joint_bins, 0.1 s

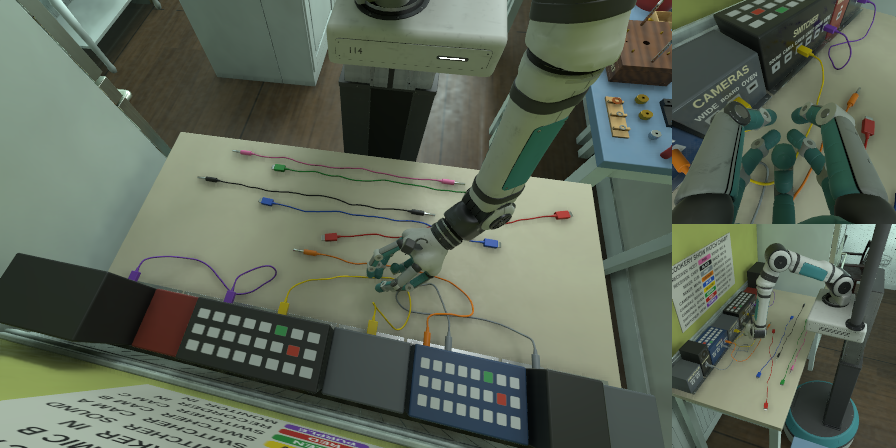R joints -34 59 113 90 -54 134, 540 79 93, 52 -63 -58, -75 -1 -66, 24, tips 0 -28 146, 27 -9 147, 7 9 147, 12 -17 93, -12 -4 146. Torso joints 856. Base. Camera 707 60 735, -39 -15 -91, -22 97 -7

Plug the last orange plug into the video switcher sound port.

130 130 124 141 126 126 40 128 128 128 128 128 128 128 128 128 128 128 128 128 128 128 128 128 128 128
